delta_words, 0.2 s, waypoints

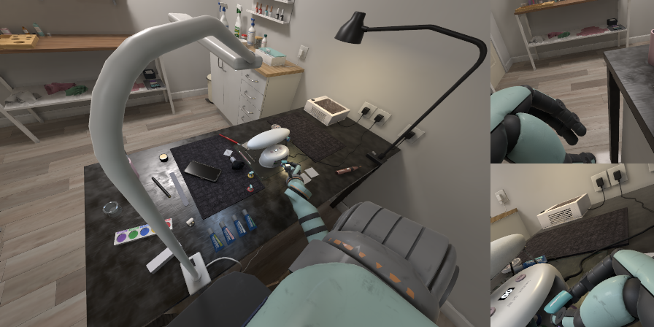R 239 534 497, -46 39 80, 87 1 50, 0, tips 13 31 105, 14 47 106, 5 37 58. L -458 461 -24, 37 82 44, 76 0 -64, 17, tips 13 -24 104, 20 -54 105, 6 -54 106. Base. Head -40 41. Camera 578, 8 74 67, 99 -11 0

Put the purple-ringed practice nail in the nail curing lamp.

R right 15 down 13 away 9 cw 4t501504499i500497499m500500501 L right 0 tipaway 0 open 1t500500500m500499499 B500500500 E501500
